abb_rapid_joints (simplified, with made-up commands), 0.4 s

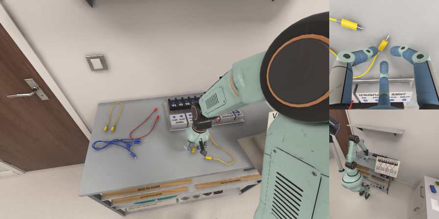R joints -5 17 126 -3 28 -52, 368 29 909, 2 -1 -100, 51 86 0, 27, tips 0 -22 147, 19 11 146, -19 11 146. Torso joints 274. Base. Camera 52 202 1523, 67 -7 -74, -10 -99 0
MoveAbsJ [-4.7,16.5,126.3,-2.6,28.3,-52.1], v10, fine, tool0;
g_MoveTo 27.4;
Set_thumb [0.0,-21.7,146.7];
Set_index [19.0,10.9,146.5];
Set_middle [-18.7,10.8,146.1];
Set_torso [273.7];
Set_base [0.0,0.0,0.0];

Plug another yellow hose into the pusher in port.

MoveAbsJ [-4.7,16.9,126.7,-1.8,27.9,-52.6], v20, fine, tool0;
g_MoveTo 27.8;
Set_thumb [0.0,-21.6,146.5];
Set_index [19.0,11.0,146.1];
Set_middle [-19.0,11.0,146.2];
Set_base [0.0,0.1,0.0];
